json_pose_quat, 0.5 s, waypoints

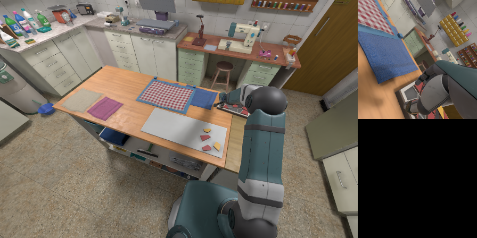R 743 120 78, 19 -10 -98, 93 33 14, 29, tips 15 16 125, 15 77 126, 6 44 74. Base. Head 19 53. Camera 10 197 772, 57 20 -80, 33 -94 0
{"arm": {"position": [0.743, 0.120, 0.078], "rotation": [0.106, 0.579, 0.808, 0.013], "gripper": 0.029, "thumb": [0.015, 0.016, 0.125], "index": [0.015, 0.077, 0.126], "middle": [0.006, 0.044, 0.074]}, "base": [0.000, 0.000, 0.000], "head": [0.337, 0.926]}

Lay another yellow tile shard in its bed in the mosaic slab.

{"arm": {"position": [0.540, 0.160, 0.057], "rotation": [0.142, 0.431, 0.890, -0.044], "gripper": 0.023, "thumb": [0.015, 0.020, 0.124], "index": [0.015, 0.074, 0.125]}}
